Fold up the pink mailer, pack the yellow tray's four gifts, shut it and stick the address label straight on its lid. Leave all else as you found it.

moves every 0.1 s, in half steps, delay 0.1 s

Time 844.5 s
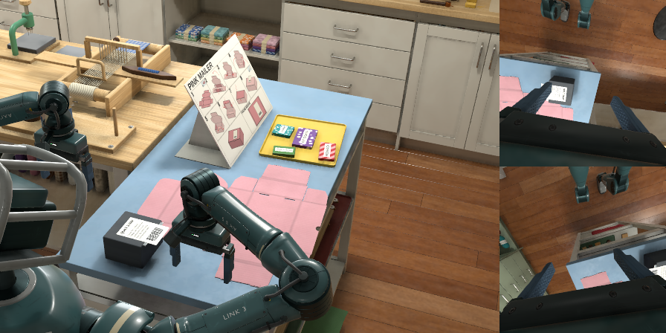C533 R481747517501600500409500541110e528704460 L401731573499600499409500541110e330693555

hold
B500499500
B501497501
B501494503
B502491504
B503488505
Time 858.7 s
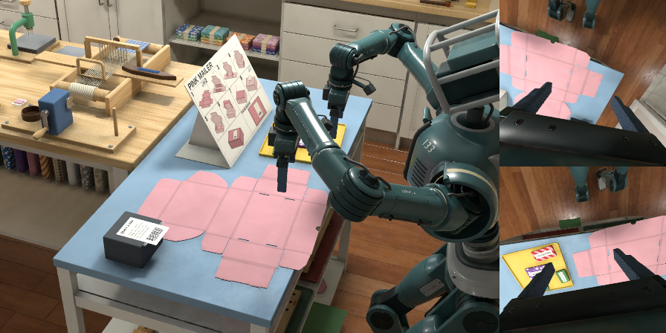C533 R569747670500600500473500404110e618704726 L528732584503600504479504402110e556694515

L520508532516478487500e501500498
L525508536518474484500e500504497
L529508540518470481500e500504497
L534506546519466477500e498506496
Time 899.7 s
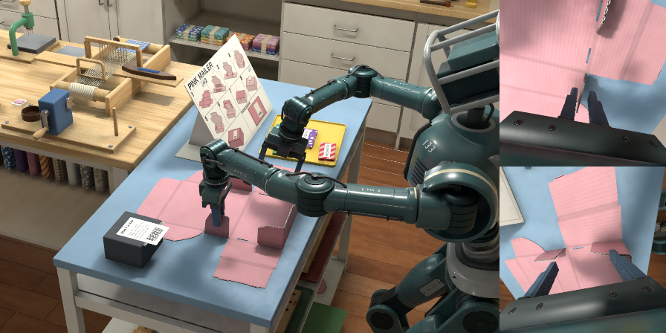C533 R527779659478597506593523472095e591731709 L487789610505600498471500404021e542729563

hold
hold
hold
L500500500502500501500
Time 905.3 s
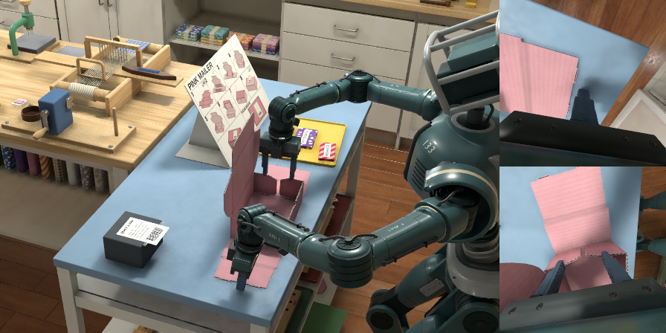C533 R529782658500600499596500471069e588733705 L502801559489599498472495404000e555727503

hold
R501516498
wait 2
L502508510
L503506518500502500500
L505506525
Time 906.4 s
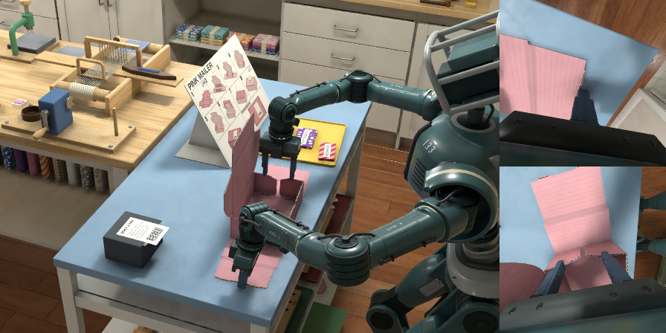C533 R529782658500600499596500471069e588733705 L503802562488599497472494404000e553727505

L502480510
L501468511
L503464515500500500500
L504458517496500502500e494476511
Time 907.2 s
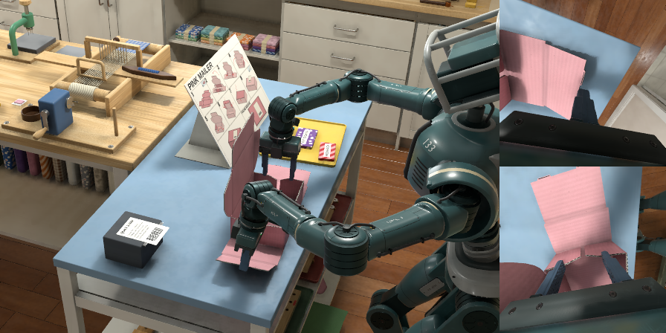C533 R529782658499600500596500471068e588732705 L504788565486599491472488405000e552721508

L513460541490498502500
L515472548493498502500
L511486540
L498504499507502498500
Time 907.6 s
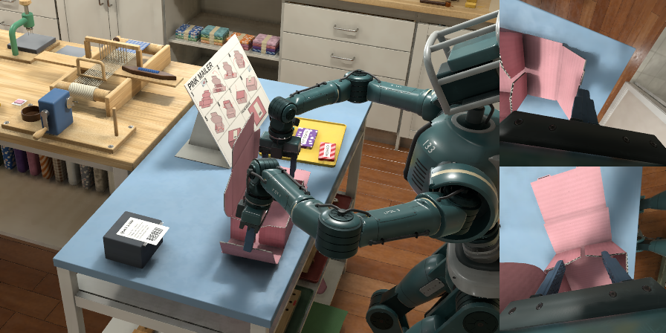C533 R529782658499600499596500471069e588733705 L506780573485598484473480406000e549717515

L486522457517502496500
L481536441522502495500
L482544449524502493500
L483554460522502492500e526526459
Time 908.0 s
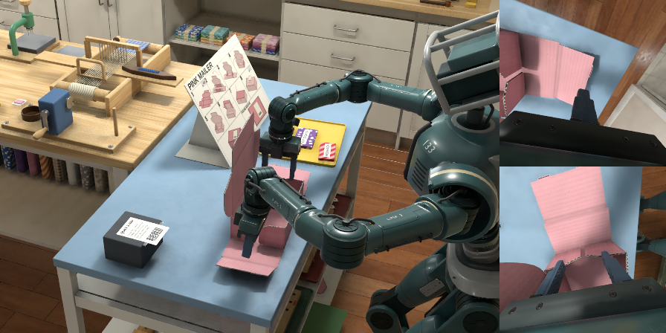C533 R529782658499600499596500471069e588733705 L505784567487599494472491405000e552721508

L487560471522502492500e520526470
L493562486522504495500e515526479
L499554502522504495500
L504518517518502494500
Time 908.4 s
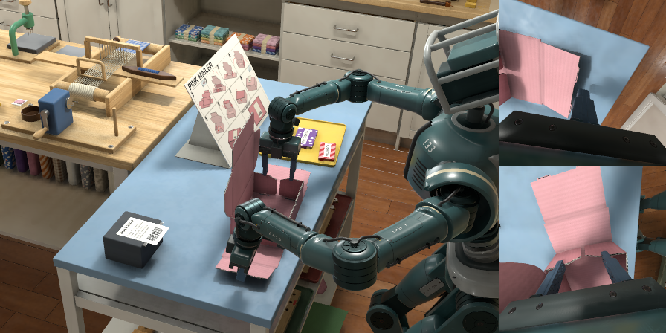C533 R529782658499600499596500471068e588732705 L503796561492599511470509405000e557726501

L507478526515500497516
L509458530514502499500
L510454532516502500530
L511464540517504501500
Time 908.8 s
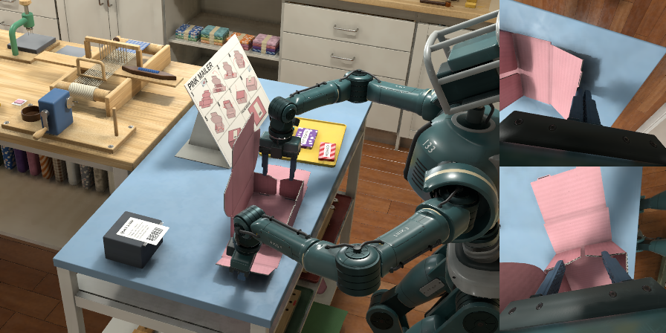C533 R529782658499600500596500471069e588732705 L504794564495597524469521407008e558728499

L509474539519504502527
L508482538524504502500
L508484535526504503522
L506480534517504501500
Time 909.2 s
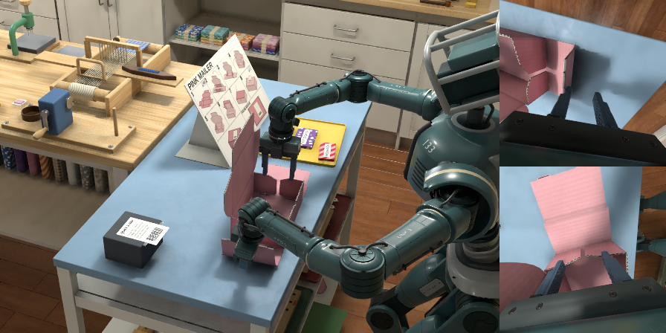C533 R529782658499600499596500471068e588733705 L506788573494592538467534412044e560728497

L509474536507502501512
L512472546503502500500
L515476551e481486520
L517486558e477488528
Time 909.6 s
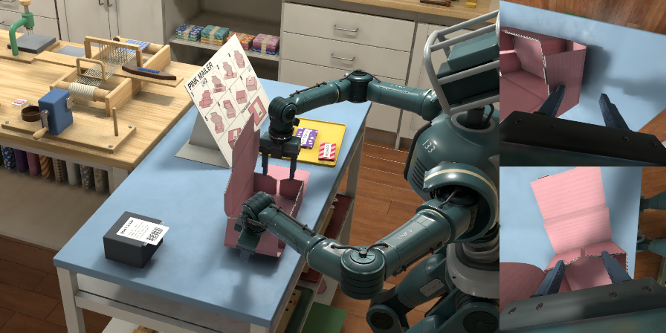C533 R529782658499600499596500471068e588732705 L508782581494589546465541416064e559728498

L517494558498500499500e477490531
L516506552497500500500
L513512541496500502500
L509512530494498501500
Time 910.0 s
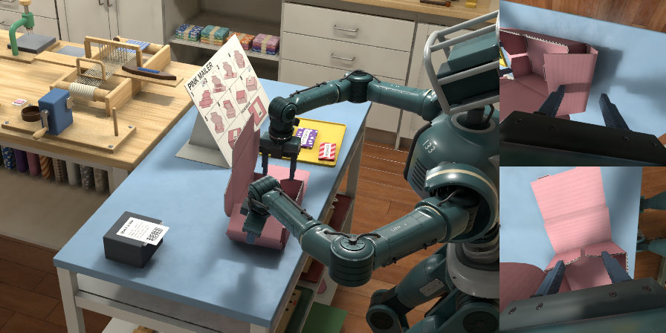C533 R529782658499600499596500471068e588733705 L511780593494589545465540416064e554725504

L505510519
hold
R503516500501500498500
hold
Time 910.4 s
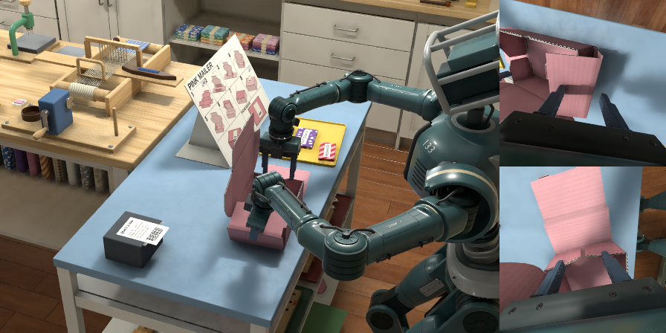C533 R529782658499600499596500471068e588733705 L513782597493590543466538414065e552725507

hold
L508508509514504496505
L516514518524506493500
L517510527
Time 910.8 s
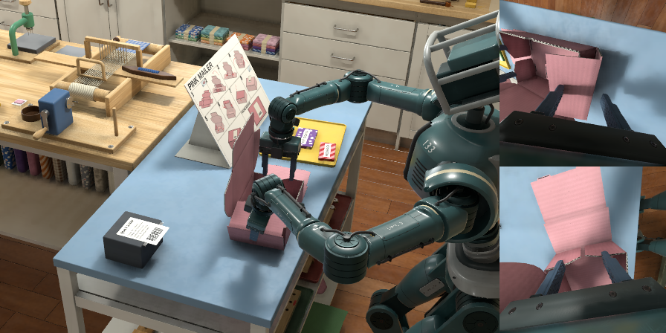C533 R529782658499600500596500471068e588733705 L514783598495587549465545418070e553727506

L515504535500500500500
L513504541487498503500
L509510539476496507500
L506524528464492509500e467468569
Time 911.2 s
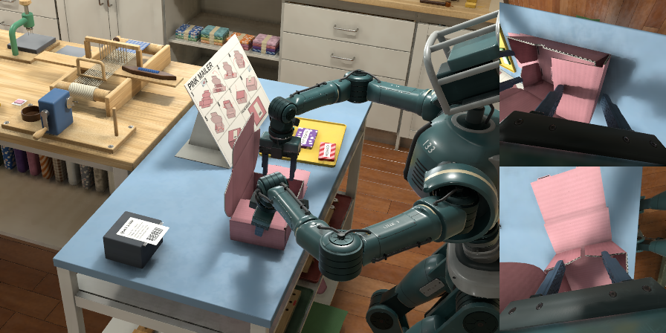C533 R529782658499600500596500471068e588733705 L517784606495588547465543417070e551728510

L500538513453490513485
L494546501455490514500
L492548494463490511474
L495550493476494507500
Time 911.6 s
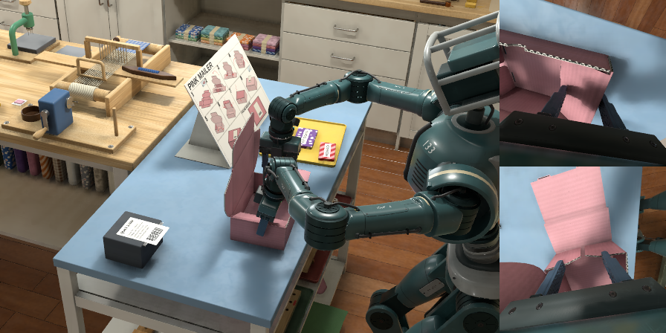C533 R529782658499600500596501471068e588733705 L517791607482597516469510405054e544722525

L496546492486498501490
L496536486496500499490
L492520478501500498483
L494504479
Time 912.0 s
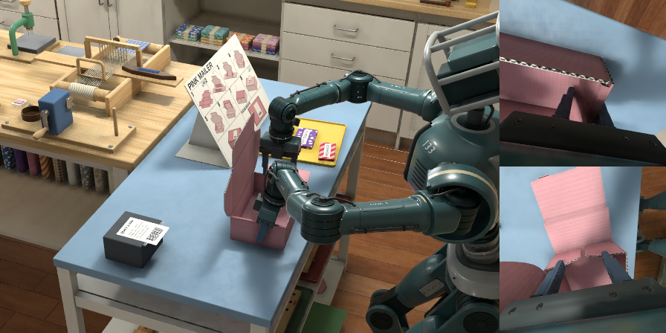C533 R529782658499600500596500471069e588733705 L516797604479598506471500404029e543723531

L494500482498500499490
L495500488498500499490
L498500493498500499490
L498500496497500500490
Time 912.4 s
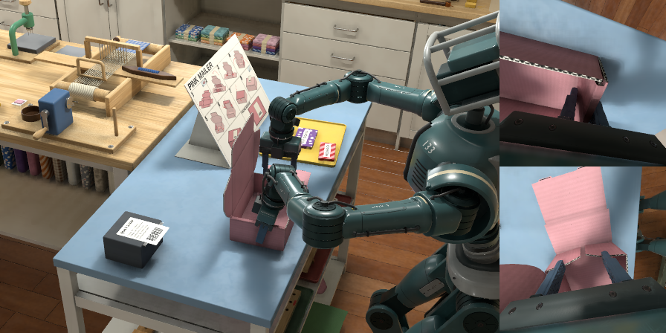C533 R529782658499600500596500471068e588733705 L515797602480598507471501404020e543723528

L498502499497502500491
L500510500
L499518502
L500528500
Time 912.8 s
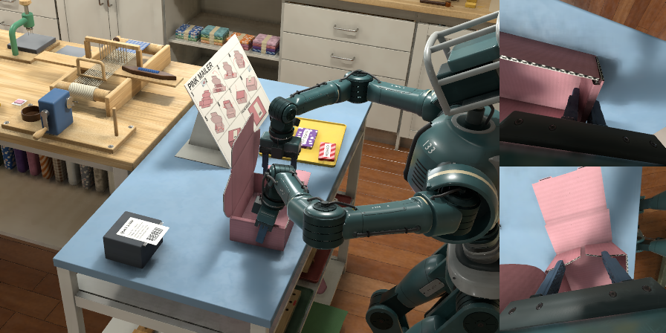C533 R529782658499600500596501471069e588733705 L515796602480598507471501404014e544723527

L500536500
L500538500498500499490
hold
L502532504501502496497
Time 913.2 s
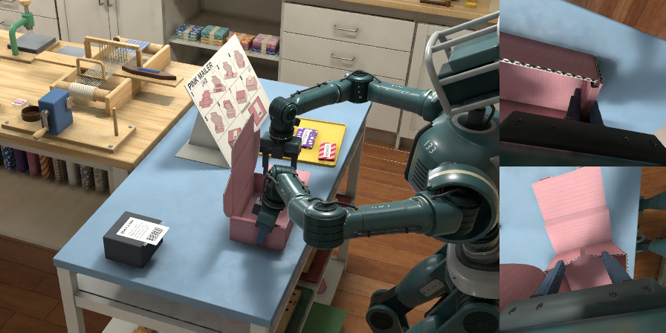C533 R529782658499600500596501471068e588733705 L515797601478598505471499404009e543723528

hold
hold
hold
R500496500500498503500 L502528504503500497506
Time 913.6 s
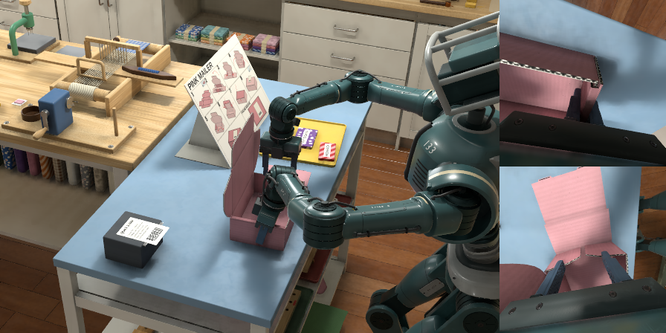C533 R529782658499600500596500471068e588733705 L515798601479598505471499404009e543724528

R502474504504502508485
R510462519503522518500
R522464533501544524479
R524478543501554521500e548484552
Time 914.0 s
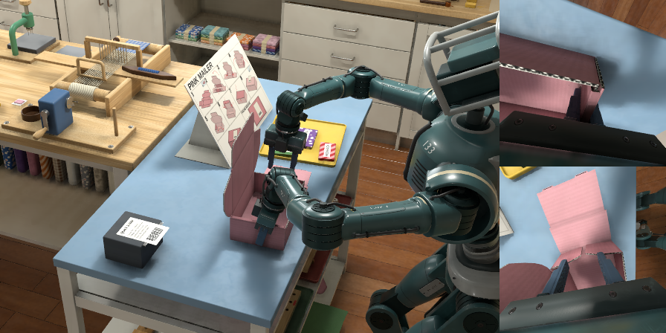C533 R531777661490599502591510461049e590731708 L515799602479598506471499404010e543724528

R522490546500556516488e539490540 Le497502503
R517500548496558507500
R513510550493560502491
R511518550493562499500
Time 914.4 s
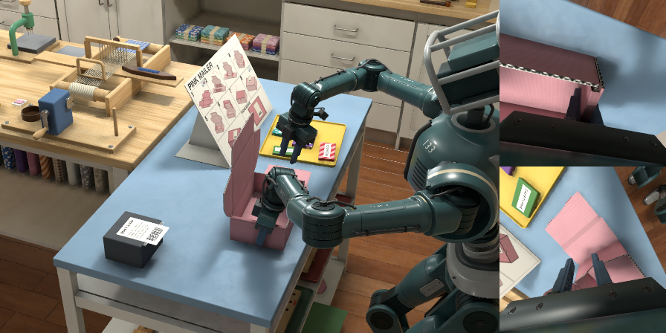C533 R536775671482598507565517426029e600729717 L515799602479598506471499404010e543723528

R511518550493562499492
R511518550493560499500
R511518550491560498493
R511516550491560498500
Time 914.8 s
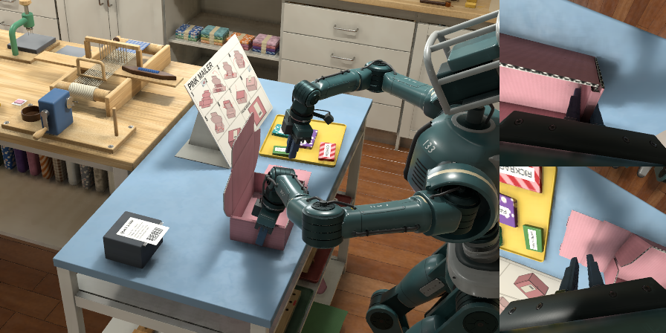C533 R539778682485599509525512404012e605732722 L515799602479598506471499404010e543724528

R512518549493560496491e527502517
R510522547494554498500
R508530543496546499500
R508546538496532499500
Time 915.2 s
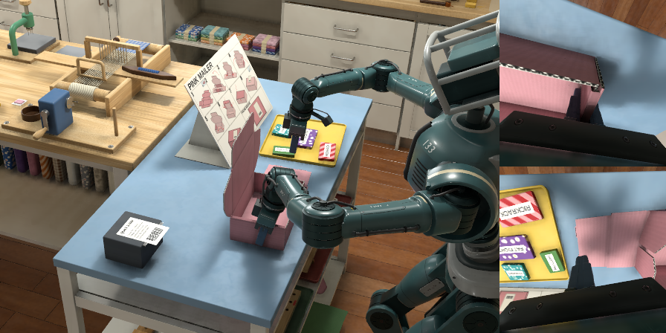C533 R542782692490599508482507402000e611733725 L515799602479598506471499404010e543724528

R506558534497518500500
R504562527
R502560520
R500550510500500500500
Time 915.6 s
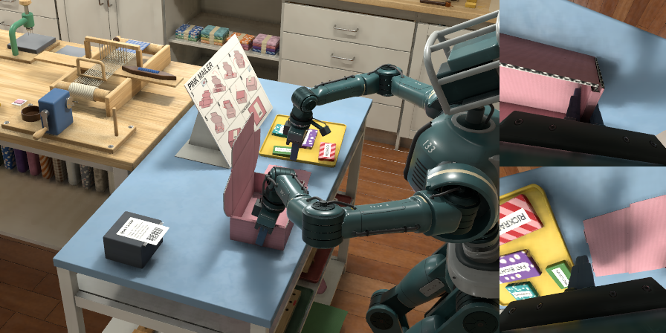C533 R543795699491599508471505405000e615738727 L515799602479598506471499404010e543724528

R499538504
R500520500
hold
hold
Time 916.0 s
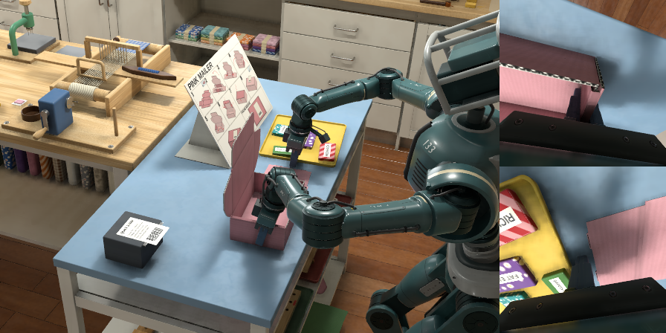C533 R544800700491599508470505405000e616741727 L515799602479598506471499404010e543724528

R499506492
R500506484
R501506477
R499506476
R500506482
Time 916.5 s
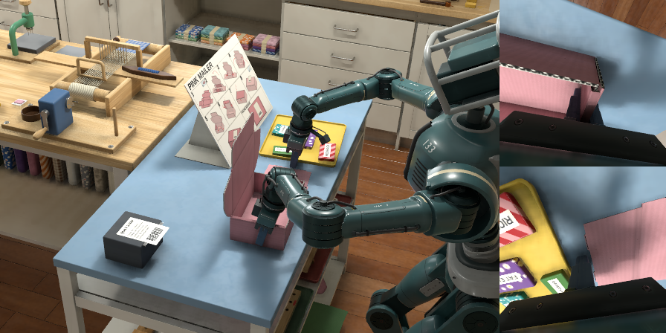C533 R544800698491599508470505405000e616741726 L515799602479598506471499404010e543724528

R499504489
R499494492
R499482492
R496468492500500500500
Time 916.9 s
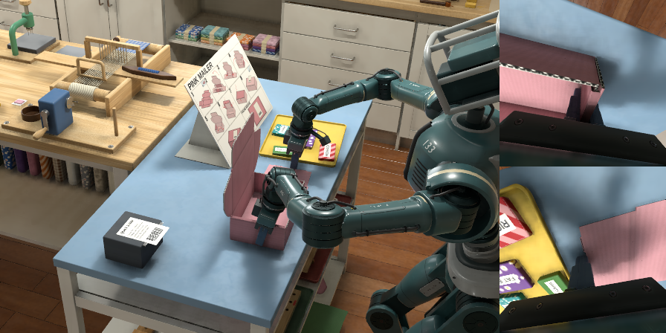C533 R544800697491599509470506405000e615741726 L515799602479598506471499404010e543724528

R496462489501500498500e488478498
R494458485504500498500
R494454482507500498500
R492452475507500498500
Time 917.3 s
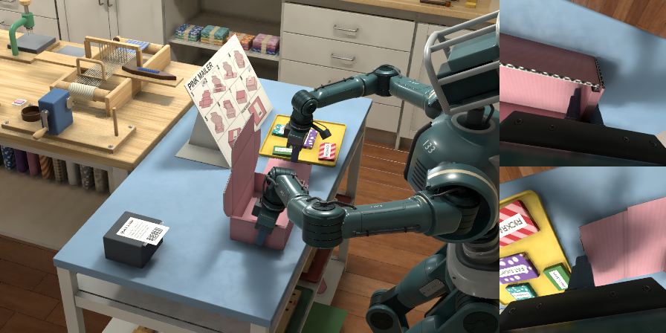C533 R544792696492599511470508405000e613737726 L515799602479598506471499404010e543724528

R490452471508500496500
R488454464510500498500
R487460459510500498500
R484470453508500496500
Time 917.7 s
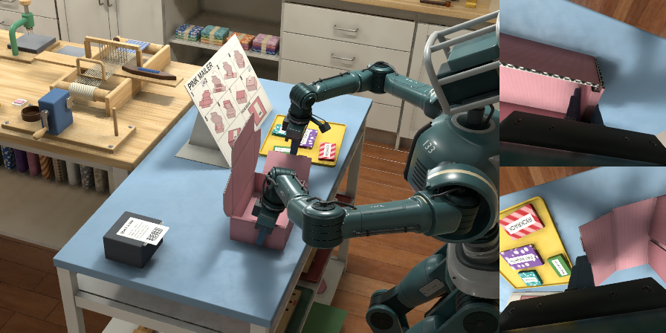C533 R542782691495598518469516406000e607733722 L515799602479598506471499404010e543724528

R486484457504500498500
R498502496493500502500
R511522540483498504500
R516536562479498506500
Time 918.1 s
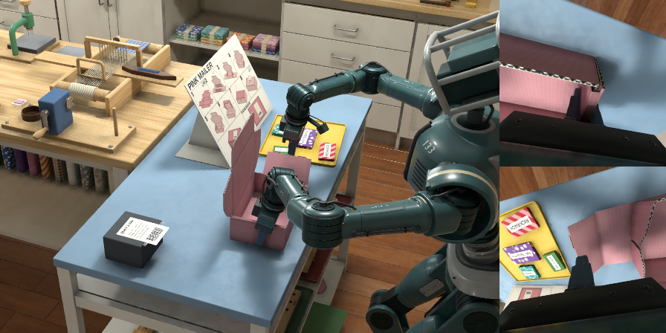C533 R540778684495598520469518406000e602732719 L515799602479598506471500404010e543724528

R514544555478498508500
R510552542476498507500e558516530
R507560529476496507500
R503564515478498508500
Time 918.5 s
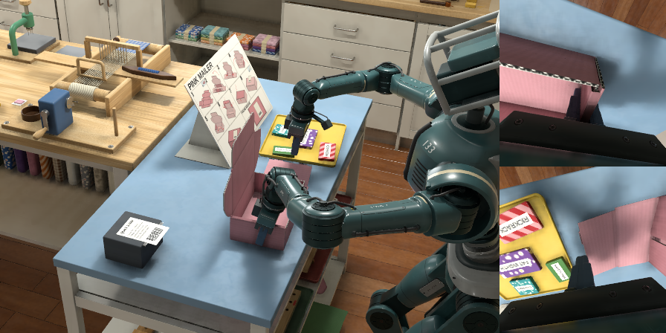C533 R544787696490599504470501404000e616736727 L515799602479598506471499404010e543724528

R499558502479498506500
R493522486482498506500
R490484474485498506516
R489460470486498507500
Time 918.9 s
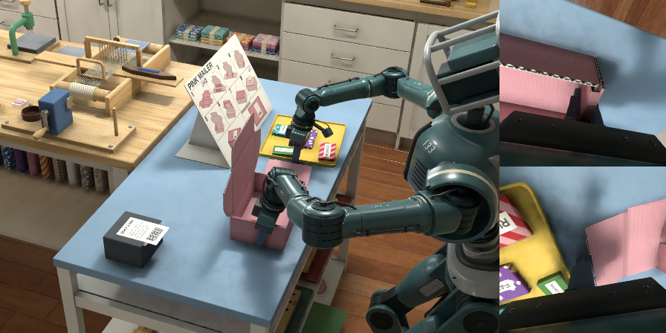C533 R544798697485598488473484405000e622741729 L515799602479598506471499404010e543724528

R488454467487498510530
R486460463487498510500
R486470463485496511540
R485480465480496515540
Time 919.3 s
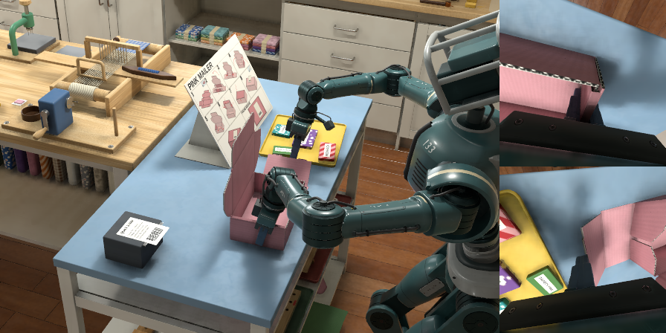C533 R542789691479595479475474407000e623740730 L515799602479598506471499404010e543724528

R487486466479496516540
R487482469485496511540
R487476466493498505540
R484472456496498502533e475490492
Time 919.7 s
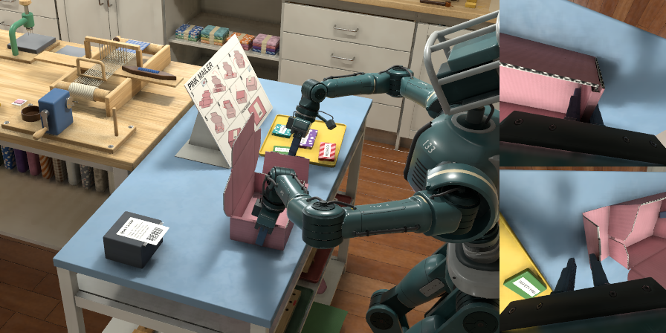C533 R539784684470589466481460410031e625741730 L515799602479598506471499404010e543724528

R482476449
R480484442500500500500 L500518500500500497500
R481494441
R484504448504500498500
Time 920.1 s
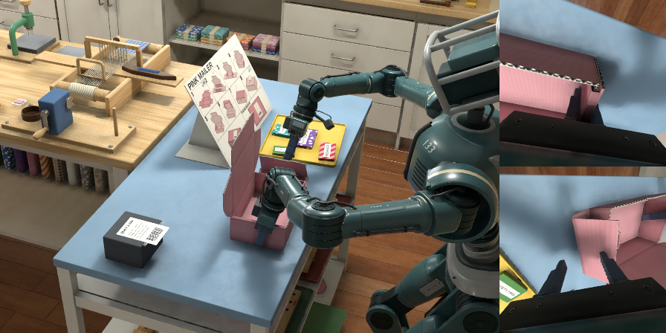C533 R536779673469588465482458411063e618740728 L515799602479598506471499404010e543724528

R486512457505500497500
R491512470504500498500
R494510482
R495508491501500498500
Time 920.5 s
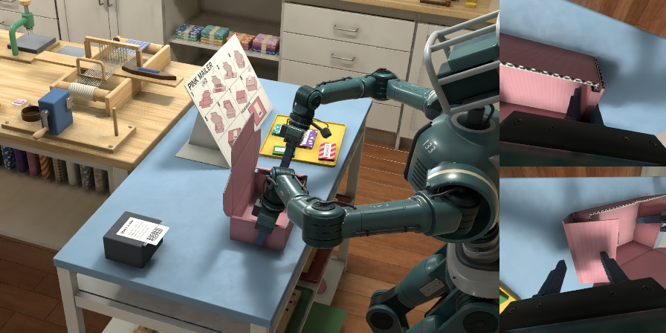C533 R533780663470590467481461410063e610740724 L515799602479598506471499404010e543724528

hold
R498502499
hold
hold
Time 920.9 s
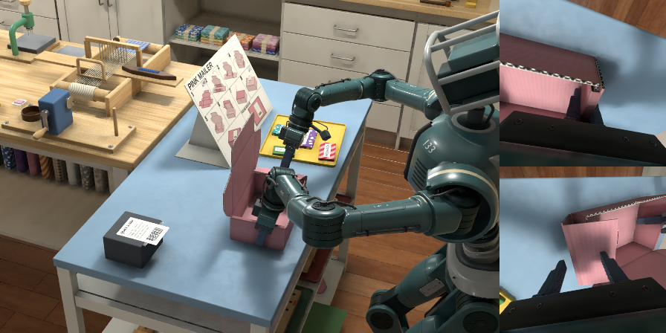C533 R533780662470590468481461410064e609741723 L515799602479598506471499404010e543724528

R502510488486496504506
R503514477475494508500
R499512470
R491504464501500498500
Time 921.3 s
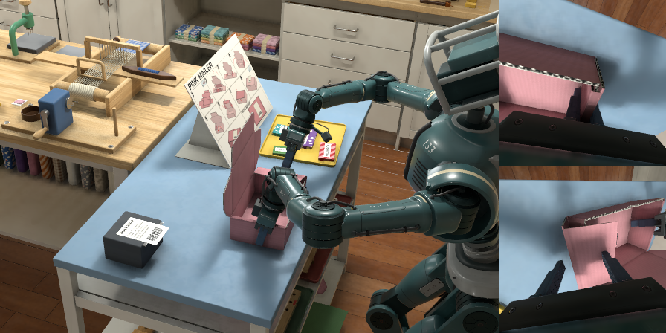C533 R533782660468585459484453413069e612743724 L515799602479598506471499404010e543724528

R486504460514502496500
R485510465524506493500
R488526474536508488500e434478454
R492538488545510486485e432474447
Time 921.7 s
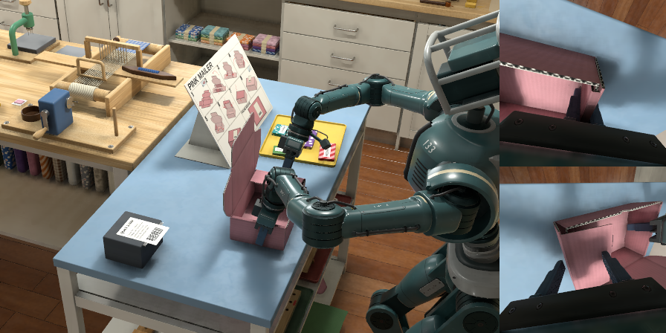C533 R531783652470589466482460410070e604743719 L515799602479598506471499404010e543724528

R496544502545510486500
R498546512537508489472
R500546513526506493500
R500544513515504494490
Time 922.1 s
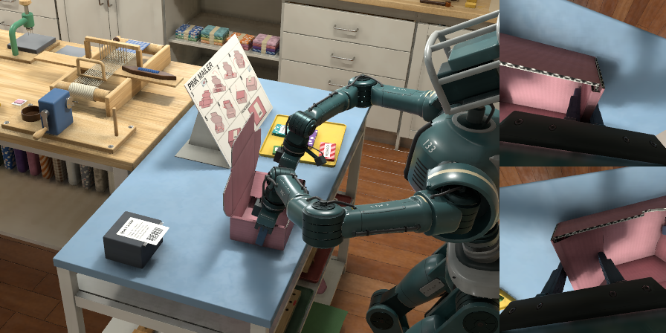C533 R530790652477597498472492404051e592739709 L515799602479598506471499404010e543724529

R503534515505500497490
R504514524501500498481
R505500522
R503496518500500500484
